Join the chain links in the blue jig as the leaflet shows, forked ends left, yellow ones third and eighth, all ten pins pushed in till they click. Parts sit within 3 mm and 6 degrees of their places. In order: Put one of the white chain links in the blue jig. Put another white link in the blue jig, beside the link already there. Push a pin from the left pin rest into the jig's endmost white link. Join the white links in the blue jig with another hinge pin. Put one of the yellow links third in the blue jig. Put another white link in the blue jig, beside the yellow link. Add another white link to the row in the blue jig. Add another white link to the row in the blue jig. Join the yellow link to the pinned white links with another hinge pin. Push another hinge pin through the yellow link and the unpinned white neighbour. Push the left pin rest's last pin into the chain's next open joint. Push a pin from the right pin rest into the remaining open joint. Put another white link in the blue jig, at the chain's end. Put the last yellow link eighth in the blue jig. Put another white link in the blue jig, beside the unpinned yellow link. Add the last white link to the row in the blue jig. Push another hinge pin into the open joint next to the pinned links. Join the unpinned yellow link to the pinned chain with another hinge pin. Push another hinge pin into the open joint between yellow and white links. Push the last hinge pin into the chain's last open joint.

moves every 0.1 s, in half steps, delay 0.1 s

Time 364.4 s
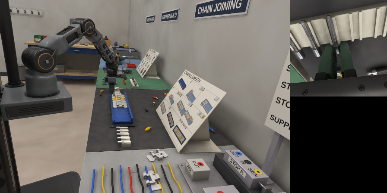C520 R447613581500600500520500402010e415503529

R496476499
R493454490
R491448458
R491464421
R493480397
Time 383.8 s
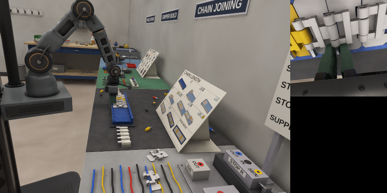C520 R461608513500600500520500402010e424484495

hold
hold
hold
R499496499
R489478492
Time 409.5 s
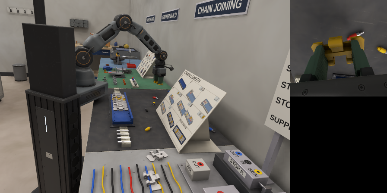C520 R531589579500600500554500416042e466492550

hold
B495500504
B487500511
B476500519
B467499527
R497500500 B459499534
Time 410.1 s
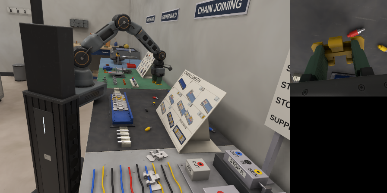C520 R526589576500600500557500418042e461492544

B452498539
B444498543
B438497548
B435497551
R500500503 B431496554
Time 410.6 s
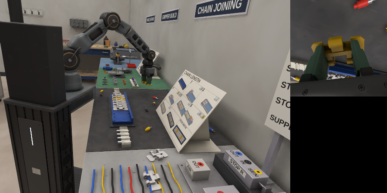C520 R505589568500600500569500428042e446492524

B431496554
B429496554
B431497552
B435497549
B439497548
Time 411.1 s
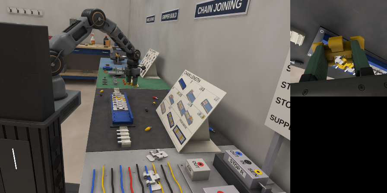C520 R482589551500600500582500443042e432492496

B445497543
B451498537
R501500499 B459498531
B468499524
B477499517
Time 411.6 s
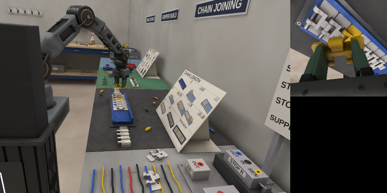C520 R467589536500600500590500456042e426492477

R503500500 B487499509
hold
hold
hold
hold
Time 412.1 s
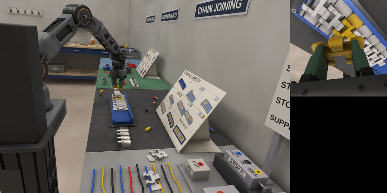C520 R465589533500600500591500458042e426492474

R503502483500522500500 B500500500
R507504467500544500500
R511506455500560500500
R513506450500568500500
R513508448500574500500
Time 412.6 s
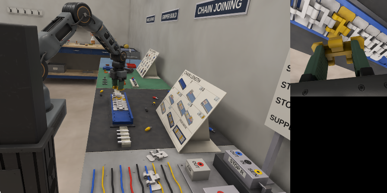C520 R467590525500600500571500430042e427489470

R513506448500572500500
R514508446500574500500
R514506446500574500500
R513508448500572500500
R511506446500572500500
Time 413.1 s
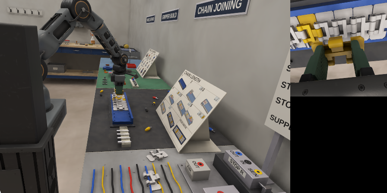C520 R470592511500600500511500401042e428485463

R513508448500572500500
R513508448500574500500
R513508448499572499500
R514506446499574499500
R513506448500574500500
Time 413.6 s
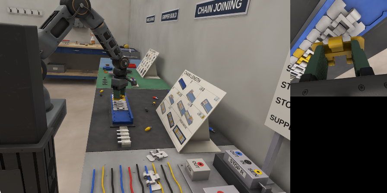C520 R473594497500600500446500416042e430482457

R513508448500572500500
R513510448500572500500
R511512449500570500500
R508522458500558500500
R507532470500540500500
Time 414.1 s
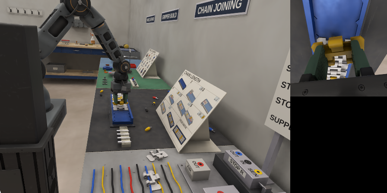C520 R476597483500600500406500467042e433481452

R506524486500522500500
R501508496
hold
hold
R503508500497498500500
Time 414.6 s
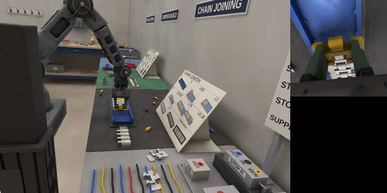C520 R477601480500600500402500480042e435483452

R506516500
R504522501
R503522500
R504516501
R507512504
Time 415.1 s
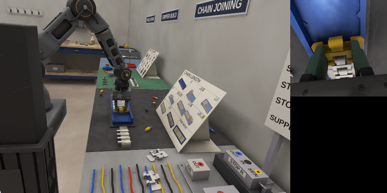C520 R478606480500600499402500480042e438486454

R506510508
R499508513
R499508516
R497508514
R499506513
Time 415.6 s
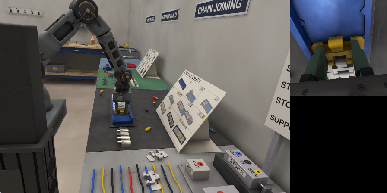C520 R478608483500600499402500480042e439488456

R499508513
hold
hold
R501502507500500500511
hold
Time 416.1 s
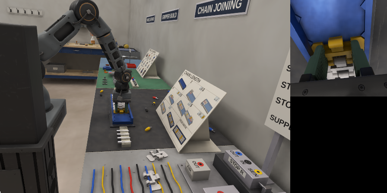C520 R478609484500600499402500480042e439488457

hold
hold
hold
hold
R499496499
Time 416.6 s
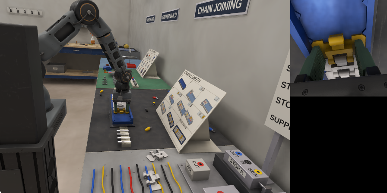C520 R478609485500600498402500480053e439489457

R499476499
R504456493500498500503
R520450463500494500500
R538460431500492500500
R551472409501490501500
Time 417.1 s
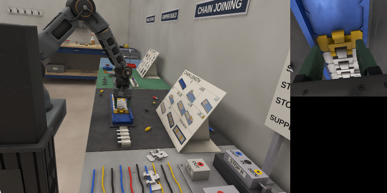C520 R481600480500600499403500477056e436483450

R555482402500488500500
R555488400500488500500
R556492398500488500500
R558494397500488500500
R556498398499488499500
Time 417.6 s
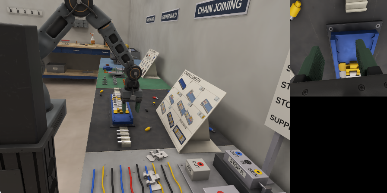C520 R495596453500600500406500467056e442483437

R558502397499488499500
R558506397499488499500
R558510397499488501500
R556512398499488501500
R556514401500488500500
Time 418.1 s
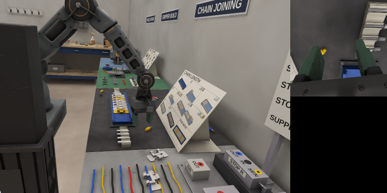C520 R510597425499600500410500456056e450489424

R552518408499488499500
R540526432499492499500
R524532459499494499500
R510522484
hold
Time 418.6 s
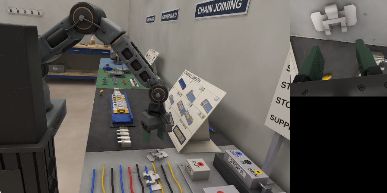C520 R520604407500600500414500449056e457497416

R500500500
hold
R501502499
R511518483
R520536469
R520548472
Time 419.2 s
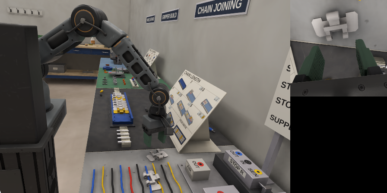C520 R521606404500600500414500449056e459501414

R513548484500500500460
R506532494500500500460
R501512499500500500460
hold
hold
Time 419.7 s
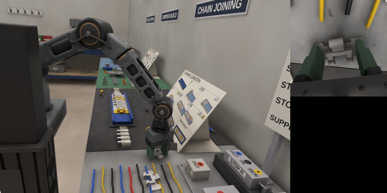C520 R524615401500600500414500449056e462507413

hold
R500500500500500500460
R500500500500500500460
R500500500500500500490
R500500500500500500490
R500500500500500500490
hold
R500496500
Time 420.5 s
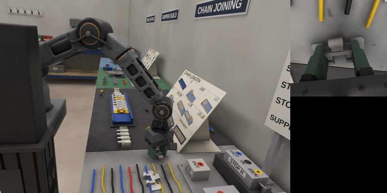C520 R524615401500600500414500449041e462507413

R500476500
R497452503
R489430517500502500500
R476426535500506500500
R459444561500510500500
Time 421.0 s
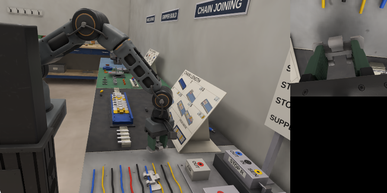C520 R521601405500600500413500451041e456497415

R445468583500512500500
R436484598500512500500
R436488598501512501500
R435492599501514501500
R435494599501514501500
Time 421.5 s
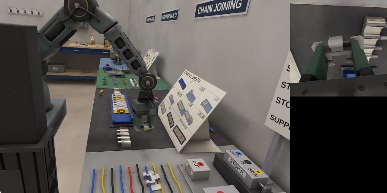C520 R504596432500600500407500463041e446485427

R436498600500514500500
R436502598500514500500
R435506599501512501500
R435508599503512500500
R438510596503514500500
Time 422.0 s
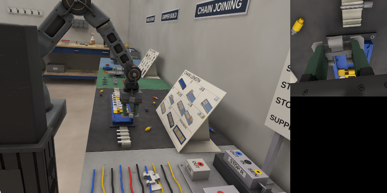C520 R489596456500600500404500473041e438480439

R444514591501512501500
R460526565500508500500
R476534538500506500500
R490524516
hold
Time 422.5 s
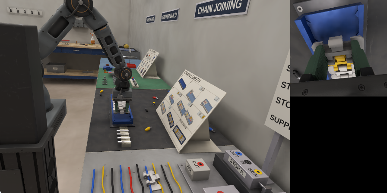C520 R480602471500600500402500480041e437482448

hold
hold
hold
R501512499
R503520500499498501500
R507520501
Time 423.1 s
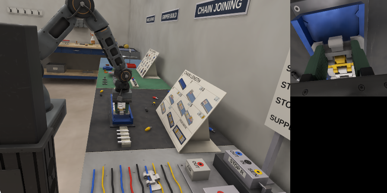C520 R480605471500600499402500480041e438484449

R508512503
R503508508
R500508514
R499510516
R499508513501500499500
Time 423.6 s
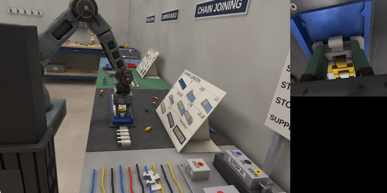C520 R480608473500600499402499480041e440486451

R499508513
R500508511
hold
R501506504
hold
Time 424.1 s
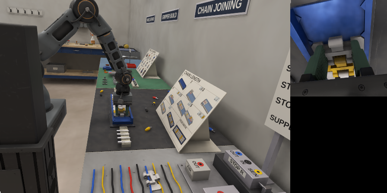C520 R480608474500600499402499480041e440487452

hold
R503502503500500500511
hold
hold
hold
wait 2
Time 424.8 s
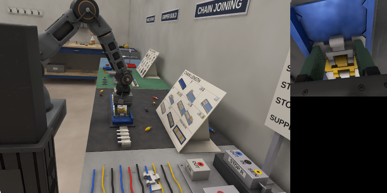C520 R480609475499600499402499480052e440487452

R500486500
R501458499500498500500
R507446473500488500503
R520456429500470500500
R531472395500454500500
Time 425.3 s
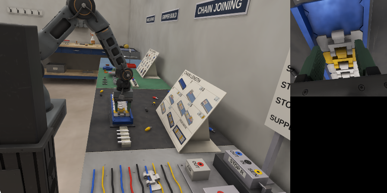C520 R481601471500600500404500473052e437481446

R535480383500448500500
R535486380500446500500
R537488376499444501500
R537490376497446500500
R537494378499446499500
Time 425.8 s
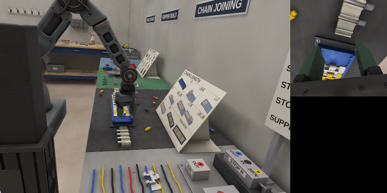C520 R490596439499600500427500431055e438479430

R537498378500446500500
R538500374499444501500
R538504374497444500500
R537508376499446499500
R537510376500446500500
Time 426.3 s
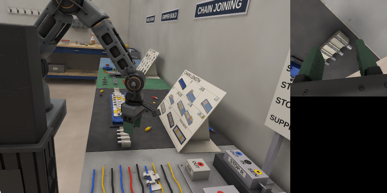C520 R499596406500600500470500405055e443484415

R538512377499444501500
R537516378497444500500
R537516381499446499500
R531522398499456499500
R521532428500470500500
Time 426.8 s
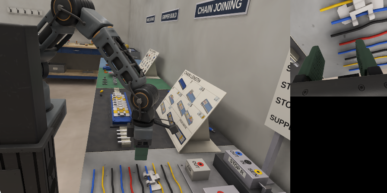C520 R509599374500600501519501402055e450495399

R513530462500482500500
R507516484
hold
hold
hold
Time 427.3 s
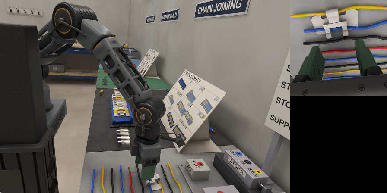C520 R511604367500600501530501404055e452499396

hold
R511510506
R524520510
R530532510
R527538507
R517538506
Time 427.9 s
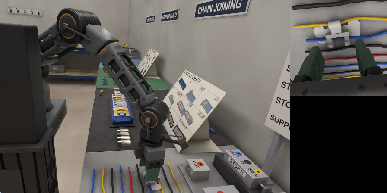C520 R515609368500600501530501404055e457506396

R508532503499500499460
R503520503499500499460
R501508501500500500460
R500502500500500500460
R499500499500500500460
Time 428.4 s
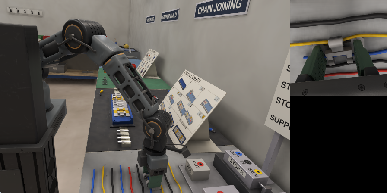C520 R517615369500600500529500404042e459509396

R499500499500500500490
R500500500500500500490
R500500500500500500490
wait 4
R500474500
R499446504
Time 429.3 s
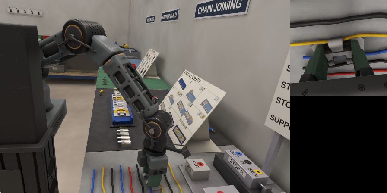C520 R517611369500600500529500404041e458508396

R492426520500510500500
R482426544500522500500
R470444575500538500500
R461470599500550500500
R456484612500558500500
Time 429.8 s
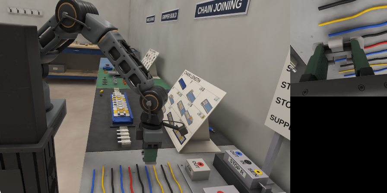C520 R512597384500600500504500400041e450492405

R456488612501558501500
R455490613503558500500
R455492613503558500500
R453494615501560501500
R453498615500560500500
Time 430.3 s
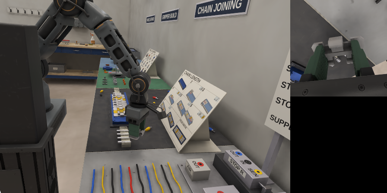C520 R500595414500600500451500413041e442482420

R453502615500560500500
R453506615503560500500
R456510615503560500500
R456510612501558501500
R455512613501558501500
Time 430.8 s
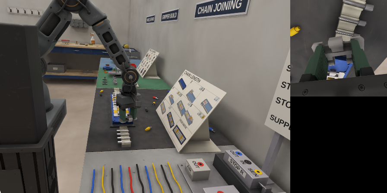C520 R488596444500600500413500451041e437479434

R458516608501554499500
R469526576501538499500
R483534545501524501500
R496526518
hold
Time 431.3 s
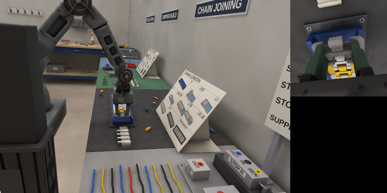C520 R482603462500600500402500480041e438482443

hold
R500500500
R500502500
R500510500
R501520499499500499500
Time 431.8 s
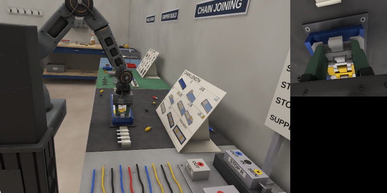C520 R482603461500600500402500480041e439482444

R506518500
R507512504
R504508510
R500508514
R497508514
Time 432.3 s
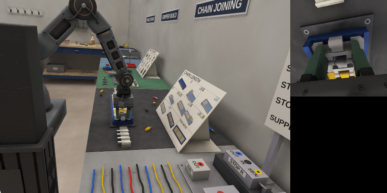C520 R482607463500600499402500480041e441485445

R499508513
R500506511
R500508511
R500508508
hold
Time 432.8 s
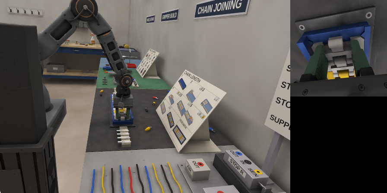C520 R482608465500600499402500480041e442486447

hold
R501502504500500500511
hold
hold
hold
hold
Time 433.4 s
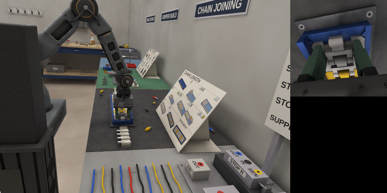C520 R482609466500600499402500480052e442486447

hold
R500488500
R501464499
R497452489500486500468
R491458472500460500500
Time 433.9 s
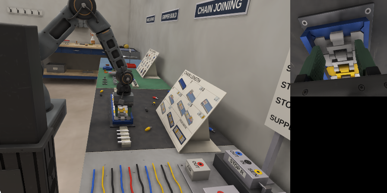C520 R482603465500600499403500476052e438482445

R489472458500442500500
R490484453500436500500
R490494453499434501500
R487498453499434501500
R487498453500434500500
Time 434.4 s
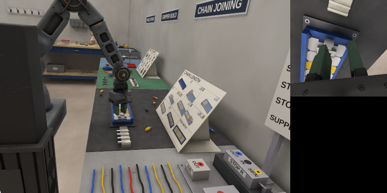C520 R479598453500600500432500427021e434478438

R489498452500434500500
R489498452499432501500
R489500455499434501500
R489504455500434500500
R489508455500434500500
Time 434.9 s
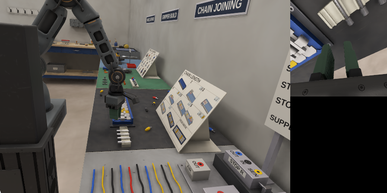C520 R475599439500600500493501400020e432476432

R490518459500442500500
R493534470500458500500
R497532483499474501500
R499518493
R499504499499498499500
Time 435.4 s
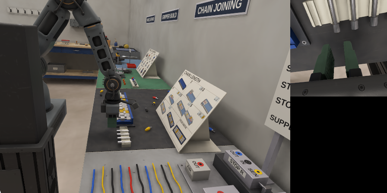C520 R474604434499600500520500402020e437478429

hold
hold
R513514501
R523528503
R523536503
